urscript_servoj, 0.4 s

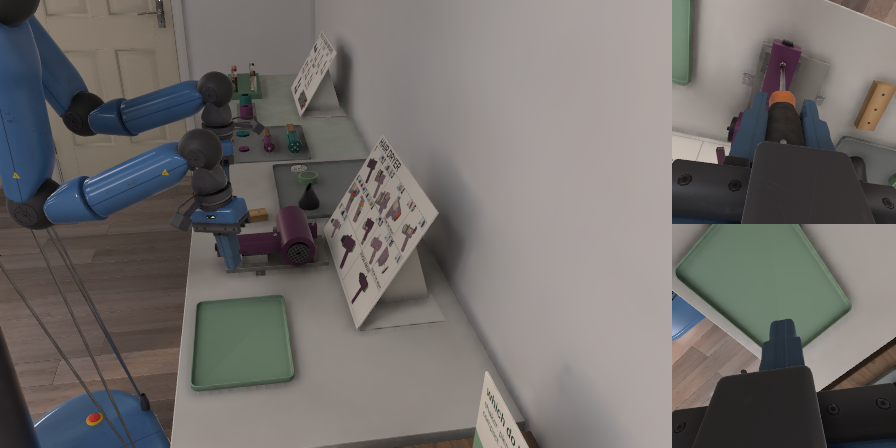R joints 33 -10 126 -1 -105 -70, 342 -391 186, 14 -11 -98, 58 -80 17, 0. L joints -44 26 85 0 -111 -153, 437 -130 207, -2 1 -100, 29 96 0, 30. Torso joints 843. Base. Camera -22 -1294 802, 48 73 -49, 84 -55 1
servoj([0.5837, -0.1777, 2.1919, -0.0108, -1.8377, -1.2209]) # right
rq_move(255) # right
servoj([-0.7669, 0.4465, 1.4758, 0.0070, -1.9403, -2.6714]) # left
rq_move(173) # left
set_torso([0.843])
set_base([0.000, 0.000, 0.0000])

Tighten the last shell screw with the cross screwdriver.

servoj([0.5829, -0.1770, 2.1901, -0.0111, -1.8370, -1.2203]) # right
servoj([-0.7612, 0.4466, 1.4797, 0.0222, -1.9393, -1.7675]) # left
rq_move(255) # left
set_base([0.000, 0.000, 0.0002])
